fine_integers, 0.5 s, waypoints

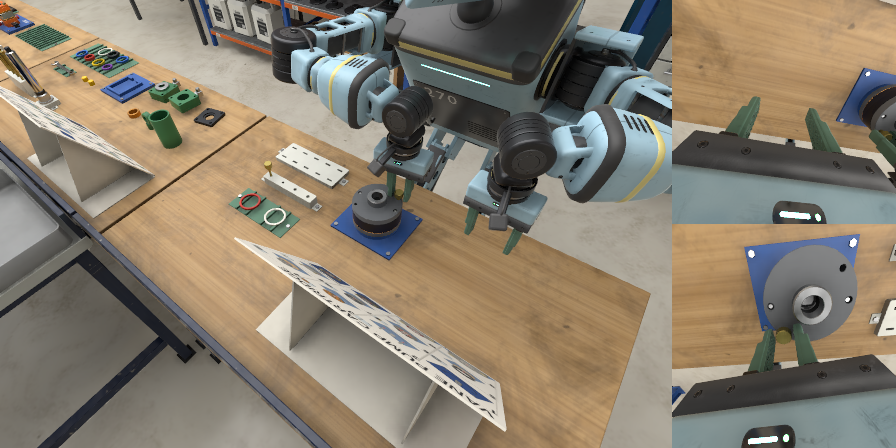R 433 34 916, 1 0 -100, 16 -99 1, 27. L 469 248 962, 1 1 -100, -1 -100 -1, 64. Base. Camera 939 324 1522, -45 -44 -77, -64 77 -7
43263,3358,91616,31265,2450,91,2652,46949,24834,96228,-31328,149,-144,6428,0,0,0

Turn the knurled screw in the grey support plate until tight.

43248,3426,91620,27197,15656,-21,0,46933,24878,96250,-31330,145,-149,6428,-9,4,2
